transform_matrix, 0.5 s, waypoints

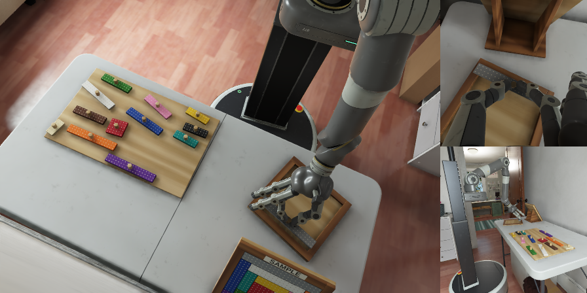R 584 88 79, 59 -10 -80, -9 -99 6, 9, tips 0 -17 176, 30 117 164, 0 15 178, -30 117 164. Camera 880 -147 1015, -43 -2 -90, -26 96 10
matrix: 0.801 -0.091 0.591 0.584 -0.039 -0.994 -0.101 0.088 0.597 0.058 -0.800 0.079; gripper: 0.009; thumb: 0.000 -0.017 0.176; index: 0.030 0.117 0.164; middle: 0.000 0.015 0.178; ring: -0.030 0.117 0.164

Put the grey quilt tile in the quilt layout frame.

matrix: 0.807 -0.087 0.584 0.584 -0.021 -0.993 -0.119 0.089 0.590 0.083 -0.803 0.055; gripper: 0.000; thumb: 0.000 -0.014 0.175; middle: 0.000 0.010 0.176
